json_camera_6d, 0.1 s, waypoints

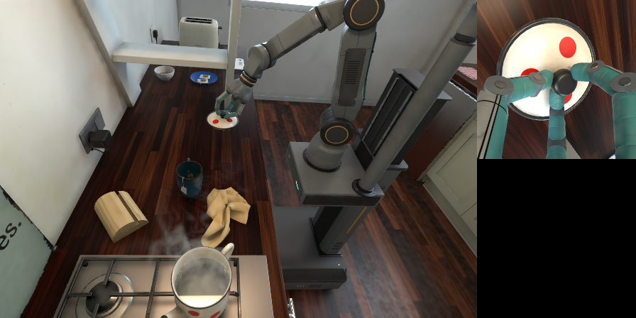R -53 -175 974, -53 68 50, -61 -72 33, 18, tips 0 -11 145, 22 13 146, -12 8 145. Camera 1604, 9 -72 -69
{"arm": {"position": [-0.053, -0.175, 0.974], "rotation": [-0.590, 0.127, -0.797, -0.607, -0.721, 0.334], "gripper": 0.018, "thumb": [0.000, -0.011, 0.145], "index": [0.022, 0.013, 0.146], "middle": [-0.012, 0.008, 0.145]}}

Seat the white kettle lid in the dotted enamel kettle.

{"arm": {"position": [-0.047, -0.158, 0.908], "rotation": [-0.576, 0.135, -0.806, -0.623, -0.711, 0.326], "gripper": 0.019, "thumb": [0.000, 0.013, 0.129], "index": [-0.015, -0.007, 0.120], "middle": [0.022, -0.010, 0.117]}}
